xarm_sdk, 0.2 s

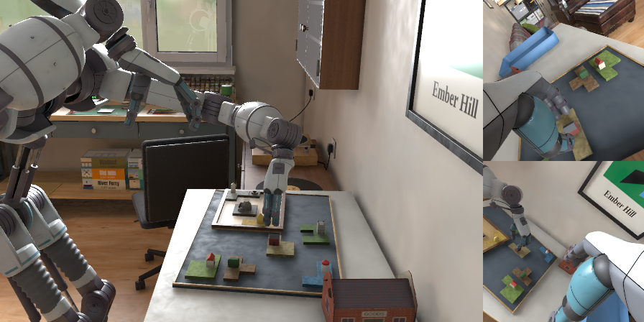R 485 -310 448, 0 0 -100, 97 25 0, 119, tips 21 -14 152, 30 130 154, 6 130 155. L 719 -25 101, -1 0 -100, -3 100 0, 36, tips 22 -30 153, 34 -86 154, 9 -86 154. Camera 820 -1334 716, -14 94 -32, 99 15 1
right.set_servo_cartesian([485.0, -310.0, 447.8, -179.9, 0.0, 104.4])
right.set_gripper_position(850)
right.move_thumb(21.3, -13.6, 151.9)
right.move_index(29.9, 129.6, 153.6)
right.move_middle(5.8, 130.3, 154.5)
left.set_servo_cartesian([719.3, -24.6, 100.9, 179.9, -0.4, -178.4])
left.set_gripper_position(257)
left.move_thumb(21.6, -30.0, 152.9)
left.move_index(33.7, -86.3, 154.3)
left.move_middle(9.2, -86.3, 154.4)

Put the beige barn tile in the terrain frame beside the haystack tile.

right.set_servo_cartesian([484.3, -308.5, 448.8, -180.0, -0.1, 104.5])
right.move_thumb(21.2, -13.5, 151.9)
right.move_index(30.0, 129.5, 153.6)
right.move_middle(5.7, 130.2, 154.5)
left.set_servo_cartesian([726.9, -42.6, 83.3, 180.1, 0.1, -178.3])
left.move_thumb(21.8, -29.9, 153.0)
left.move_index(33.5, -86.9, 154.3)
left.move_middle(9.2, -86.0, 154.8)
